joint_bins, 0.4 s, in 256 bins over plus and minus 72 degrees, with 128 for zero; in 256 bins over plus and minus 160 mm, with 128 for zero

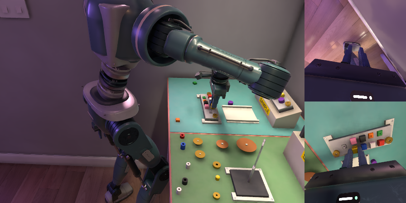R joints 69 63 -98 126 -115 69 -77, 339 -219 852, 6 9 -99, 57 81 11, 16. L joints 6 2 147 27 164 23 138, -7 320 404, -3 -1 -100, 100 1 -3, 21. Torso joints 429. Base. Camera -357 -784 1454, 45 69 -57, 84 -54 1

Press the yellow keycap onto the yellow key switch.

127 127 128 127 127 127 128 26 128 128 128 128 128 128 128 48 128 128 128 128
